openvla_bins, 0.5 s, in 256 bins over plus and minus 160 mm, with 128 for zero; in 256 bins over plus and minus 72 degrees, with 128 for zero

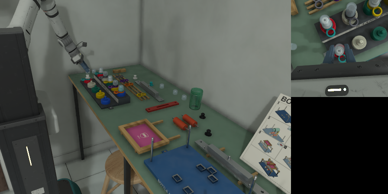R -382 -181 1506, 49 74 47, 18 44 -88, 26. Base. Camera 631, 3 -89 -45

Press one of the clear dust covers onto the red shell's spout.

127 129 129 128 128 128 46 128 128 128
